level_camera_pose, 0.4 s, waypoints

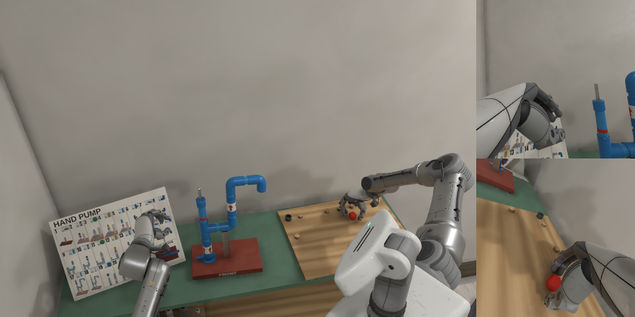R 398 1266 1322, 0 100 0, -80 0 60, 45, tips 14 20 134, 26 81 135, 7 82 135, -11 44 71. L -296 997 1033, 35 65 68, 37 57 -74, 22, tips 15 -32 134, 25 -70 136, 6 -69 135, -11 -44 71. Base. Camera 1300, -3 58 81, 100 6 0
R600817580500600500420500560045t500500500i500500500m500500500r500500500 L426749508535565568537557426022t500500500i500500500m500500500r500500500 B500500500

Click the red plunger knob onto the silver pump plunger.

R599816581500600500420500560034t501506500i499495500m500495500
